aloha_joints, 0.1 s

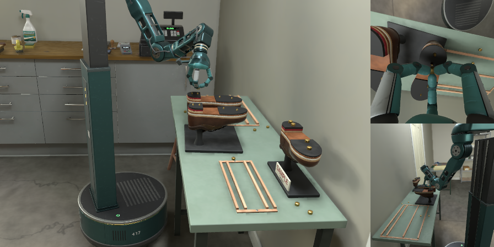R joints 60 28 96 -38 -103 -128, 252 -426 214, 0 0 -100, 61 79 0, 9, tips 0 -12 137, 11 6 137, -11 7 137. Torso joints 778. Base. Camera -408 -1746 657, 38 84 -39, 91 -40 3
[1.043, 0.490, 1.671, -0.660, -1.800, -2.230, 0.06, 0.000, -0.012, 0.137, 0.011, 0.006, 0.137, -0.011, 0.007, 0.137, 0.778, 0.000, 0.000, 0.000]

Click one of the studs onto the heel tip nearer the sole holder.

[1.042, 0.485, 1.664, -0.658, -1.790, -2.223, 0.07, 0.000, 0.007, 0.119, -0.015, -0.009, 0.109, 0.014, -0.008, 0.110, 0.778, 0.000, 0.000, 0.000]
